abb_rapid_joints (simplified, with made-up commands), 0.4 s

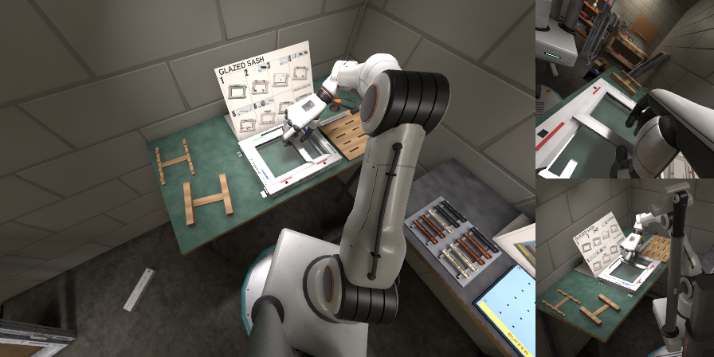R joints -12 41 81 1 110 -172, 531 236 64, -14 12 -98, -72 66 19, 25, tips 23 34 154, 24 99 156, 9 62 105, -14 57 93, -30 55 83. Torso joints 470. Base. Camera 5 178 698, 46 15 -88, 32 -95 0
MoveAbsJ [-11.9,41.0,81.1,1.3,110.2,-171.9], v10, fine, tool0;
g_MoveTo 24.8;
Set_thumb [23.4,34.2,154.4];
Set_index [24.0,98.7,156.2];
Set_middle [9.2,62.0,105.0];
Set_ring [-14.0,57.0,93.3];
Set_little [-30.4,54.8,83.2];
Set_torso [469.7];
Set_base [0.0,0.0,0.0];

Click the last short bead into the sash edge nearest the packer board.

MoveAbsJ [-15.4,32.6,85.2,-1.2,102.6,-163.1], v100, fine, tool0;
g_MoveTo 25.1;
Set_thumb [23.2,33.6,154.6];
Set_index [23.9,98.7,156.2];
Set_middle [9.2,61.9,105.4];
Set_ring [-14.1,57.0,93.5];
Set_little [-30.2,55.6,84.3];
Set_base [0.1,-0.1,0.0];
